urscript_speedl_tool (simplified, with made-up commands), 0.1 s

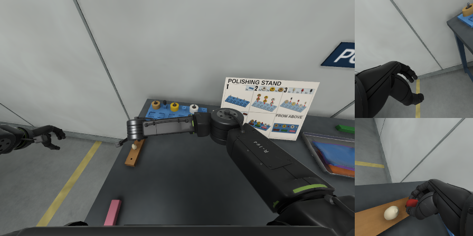R -195 508 322, 0 100 0, -47 0 88, 14, tips 13 27 104, 20 53 105, 5 52 105, -8 33 50, -18 33 45. L -468 415 241, 0 100 0, 32 0 -95, 35, tips 12 -15 104, 20 -63 105, 5 -63 105, -8 -34 56, -18 -33 50. Base. Head 0 48. Camera 557, 0 74 67, 100 0 0

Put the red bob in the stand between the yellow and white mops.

right: speedl(in_tool([0.000, 0.000, 0.000, 0.00, 0.00, 0.00]), a=5)
right: rq_move(255)
right: set_thumb([0.000, 0.000, 0.000])
right: set_index([0.000, 0.000, 0.000])
right: set_middle([0.000, 0.000, 0.000])
right: set_ring([0.000, 0.000, 0.000])
right: set_little([0.000, 0.000, 0.000])
left: speedl(in_tool([0.000, 0.000, 0.000, 0.00, 0.00, 0.00]), a=5)
left: rq_move(144)
left: set_thumb([0.000, 0.000, 0.000])
left: set_index([0.000, 0.000, 0.000])
left: set_middle([0.000, 0.000, 0.000])
left: set_ring([0.000, 0.000, 0.000])
left: set_little([0.000, 0.000, 0.000])
set_base([0.000, 0.000, 0.00])
set_head([0.00, 0.00])
